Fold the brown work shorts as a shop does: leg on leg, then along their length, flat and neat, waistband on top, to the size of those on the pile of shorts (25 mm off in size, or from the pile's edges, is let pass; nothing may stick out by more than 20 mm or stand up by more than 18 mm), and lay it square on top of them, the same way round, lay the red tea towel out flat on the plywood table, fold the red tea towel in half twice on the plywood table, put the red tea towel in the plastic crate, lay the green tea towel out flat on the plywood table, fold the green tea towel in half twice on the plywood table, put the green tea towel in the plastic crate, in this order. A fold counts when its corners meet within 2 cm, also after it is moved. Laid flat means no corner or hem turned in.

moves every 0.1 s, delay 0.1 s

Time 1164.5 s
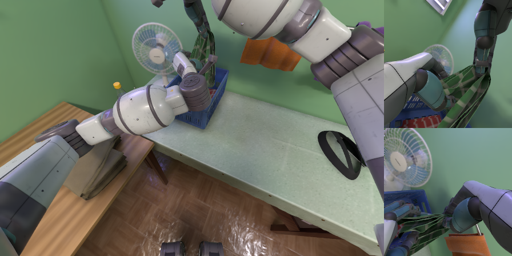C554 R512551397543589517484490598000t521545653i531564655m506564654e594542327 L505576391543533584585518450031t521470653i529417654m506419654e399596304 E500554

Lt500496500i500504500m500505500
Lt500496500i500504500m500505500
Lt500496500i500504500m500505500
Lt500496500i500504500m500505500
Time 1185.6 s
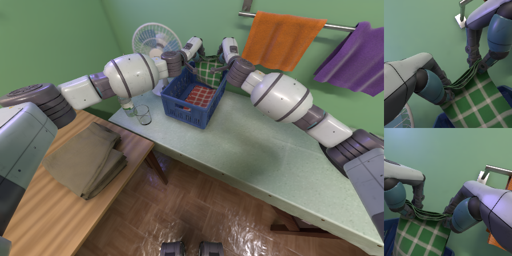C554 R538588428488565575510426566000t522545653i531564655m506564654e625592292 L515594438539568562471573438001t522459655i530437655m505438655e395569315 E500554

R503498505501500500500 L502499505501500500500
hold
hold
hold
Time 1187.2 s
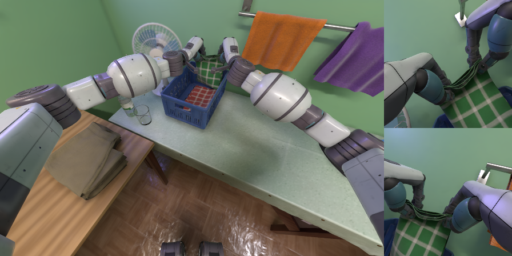C554 R539589430488565575510425566000t522545653i531564655m506564654e625592292 L515595440538567563472574439001t522459655i530437655m505438655e398571316 E500554

R500515496499498501500 L499514496499498501500
R498513494499498501500 L497512494499499501500
R496510490498499501500 L495510491499499501500e493498497
R494507488 L493508489498500501500e490496496
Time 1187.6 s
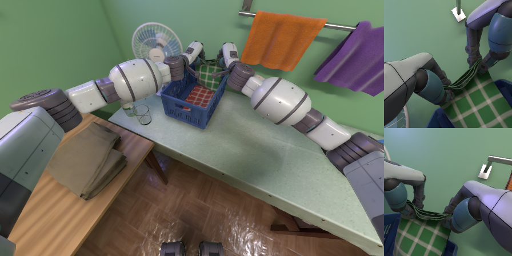C554 R538595428485566574509427567000t522545653i531564655m506564654e626594290 L514600438536569563472572437001t522459655i530437655m505438655e397574315 E500554

R493507487498500501500 L492507488498500501500e489497495
R493508487 L492508488498500501500
R493507487498501501500 L493508489498501501500
R493507488497501501500 L494508490497501501500
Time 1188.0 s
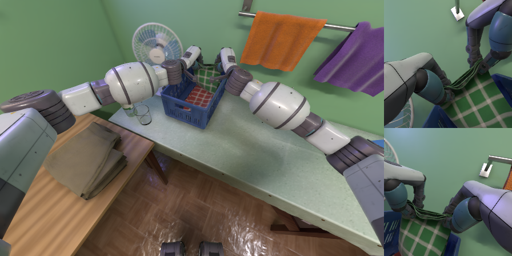C554 R535598423484567572510428569000t522545653i531564655m506564654e626596289 L512603433535571562472571435001t522459655i530437655m505438655e393573313 E500554

R493508488497501501500 L493508491497501502500
R494509488497501501500 L494508490497501502500
R494509489496501501500e500501500 L494508490496501502500
R494508490495501501500e500499501 L494508491495501502500
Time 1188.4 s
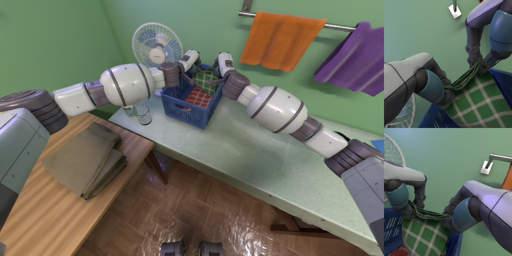C554 R532602418484570570513431572000t522545653i531564655m506564654e626598287 L509607428535574558469567433001t522459655i530437655m505438655e390571312 E500554

R493508490495501502500e499500501 L493508492495501502500
R493509489495501502500 L493509491495501502500
R494509490495501502500 L493510491495501502500
R494508490495501501500 L494508492495501502500
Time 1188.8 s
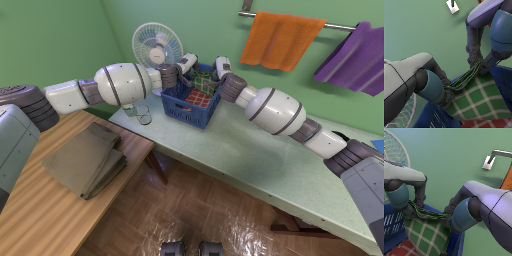C554 R529605413483574565515437576000t522545653i531564655m506564654e625598287 L507611424533578552467562429001t522459655i530437655m505438655e386567311 E500554

R493508490495501502500 L494509492495502502500
R493509490495502502500 L494508492494502502500e495481502
R493509490494502502500 L494509492494502502500e495479502
R493509490494502502500 L494508492494502502500
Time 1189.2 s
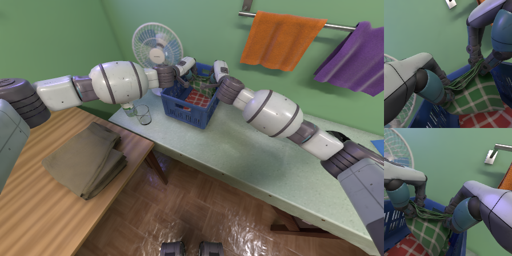C554 R527609409483578560519443580000t522545653i531564655m506564654e624600287 L504614421533583546464556425001t522459655i530437655m505438655e384562311 E500554

R494509490494502501500 L494509492494502502500
R495508491495502501500 L494507493495502502500
R496505494496502501500 L495506495496501502500
R497504496497501501500 L497504497497501501500
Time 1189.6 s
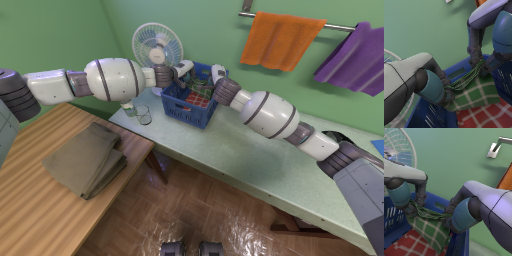C554 R524613405483582555522449583000t522545653i531564655m506564654e622601288 L502618417532586539460549423001t522459655i530437655m505438655e382556312 E500554

R498502498 L499501499
L499501499
hold
hold
hold
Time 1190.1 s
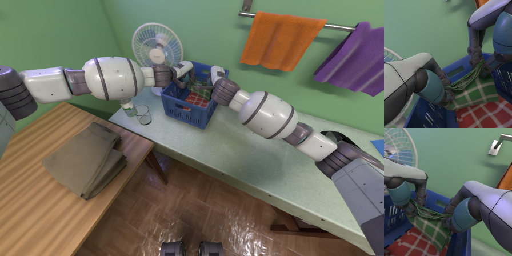C554 R523614405482583553523451584000t522545653i531564655m506564654e621602288 L501619417531587537460548422001t522459655i530437655m505438655e382554312 E500554

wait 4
R499501498499501500500 L499503499499500501500
R498503496497501501500 L498506497498500502500
R495505494495501502500e498498504 L497509494496499503500
R495506493494501502500 L496510493495499504500
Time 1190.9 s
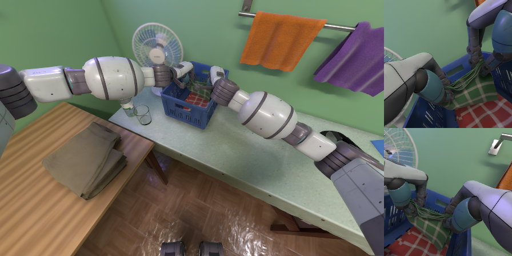C554 R523614404482584552523452585000t522545653i531564655m506564654e620602288 L501620416530588536459546421001t522459655i530437655m505438655e382553312 E500554

R494506493493502501500 L496511492495499504500
R494507493493502501500 L495511492495500504500
R494507494493502501500 L496512492495500504500
R494507494493502502500 L496511493495500504500
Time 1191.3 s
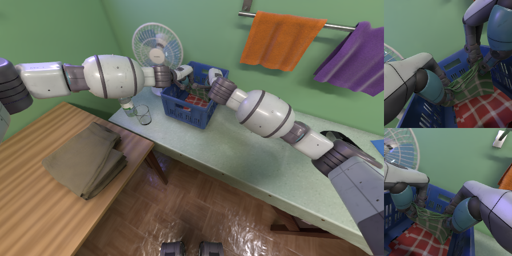C554 R521617401482587545526461588000t522545653i531564655m506564654e619602290 L499624413525592530458539418001t522459655i530438655m505438655e383548313 E500554

R494506494493502502500 L497510493495499504500
R495506494494502501500 L496510494495499504500e506485505
R495506494493502501500 L497510494495500504500
R495506494493502501500 L497509494495500504500
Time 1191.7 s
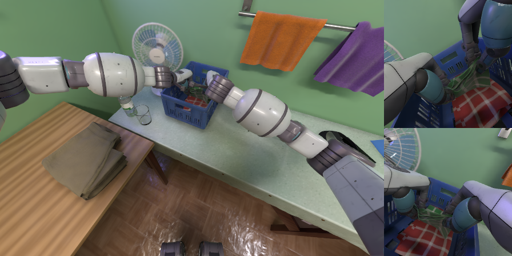C554 R518620398481591537530469590000t522545653i531564655m506564654e616603291 L497629409520595524457531415001t522459655i530438655m505438655e384544315 E500554

R495506495493502501500 L497510494495500504500
R494506495493502500500 L497509494495500504500
R495505495493502500500 L497509495495500504500
R495506495492502500500 L497509495495500504500
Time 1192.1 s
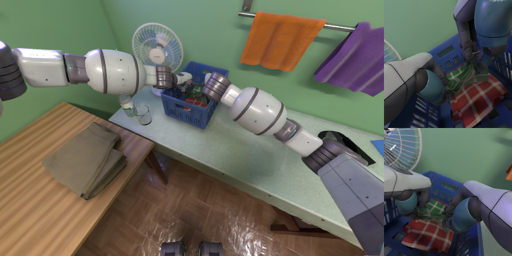C554 R516623396480594529533478592000t522545653i531564655m506564654e612604293 L496633407515597518455523414001t522459655i530438655m505438655e387539316 E500554

R496506495492502501500 L497509494495500504500
R495506496493502501500e493498507 L497508494496499503500
R497506496493502500500 L497508494497499503500
R497505496494501500500 L498508495497499503500e507494504
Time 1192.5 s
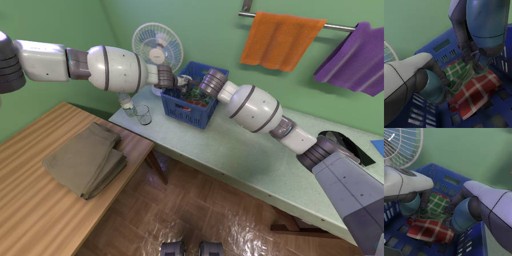C554 R514626393480596520536488593000t522545653i531564655m506564654e609604295 L494636404511599512454515412001t522459655i530438655m505438655e389535318 E500554

R497505496495501500500 L498506497e507493504
R498503498496501500500 L499504498498500502500e504495502
R499502499 L499502498e502497501
hold
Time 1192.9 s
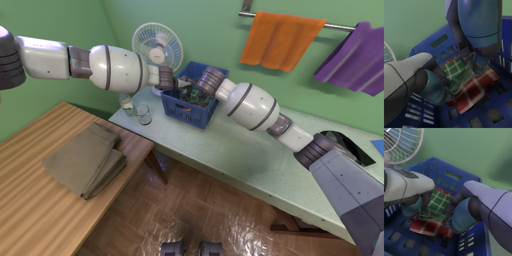C554 R513628391481597513537495593000t522545653i531564655m506564654e607604297 L493639402508599508455511412001t522459655i530438655m505438655e391533319 E500554

hold
hold
hold
Le498505499
Le493516496
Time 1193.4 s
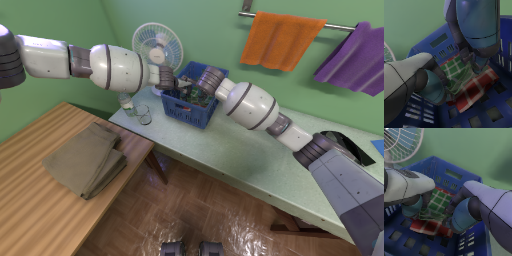C554 R513628391481597512537496593000t522545653i531564655m506564654e607604297 L493639402507599508455510411001t522459655i530438655m505438655e391533319 E500554

Le490525494
Le488529492
Le489530492
Le491530492
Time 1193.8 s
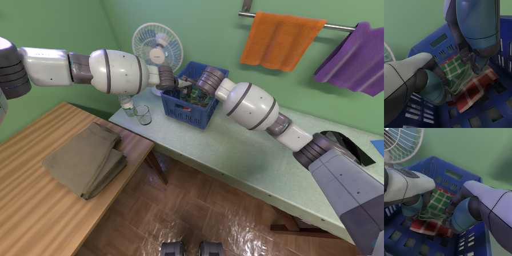C554 R513628391481597512537496593000t522545653i531564655m506564654e607604297 L493639402507599508455510411001t522459655i530438655m505438655e388541317 E500554

Le492530491
Le494532491
Le495531491
hold
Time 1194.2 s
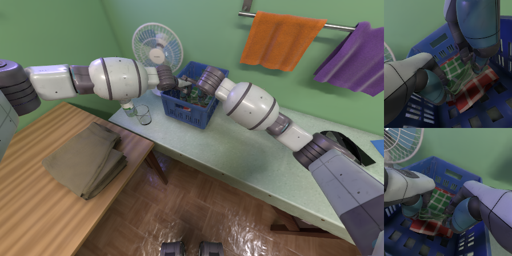C554 R513628392481597512537496593000t522545653i531564655m506564654e607604297 L493639402507599508455510411001t522459655i530438655m505438655e385553314 E500554

hold
hold
hold
L500501500
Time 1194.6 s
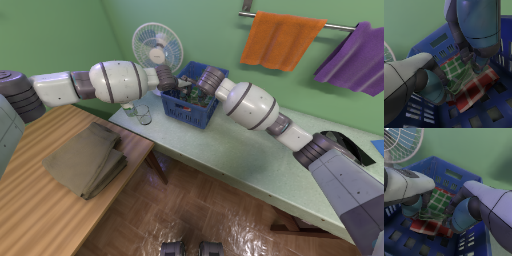C554 R513628391481597512537496593000t522545653i531564655m506564654e607604297 L493639402507599508455510411001t522459655i530438655m505438655e384558312 E500554

hold
L499501500t500491498i500499500m500500499
L499501499t499499499i500488502m500491500
L498501498t499507499i500481502m501486500
L498501497t499510499i500480501m501482500
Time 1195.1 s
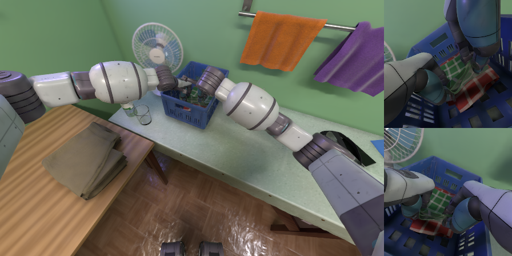C554 R513628391481597512537496593000t522545653i531564655m506564654e607604297 L493639402507599508455510411002t522458655i529437655m505435655e384558312 E500554

L499500497i500484499m500486499
L499499497i500493498
L499498497
L498498497
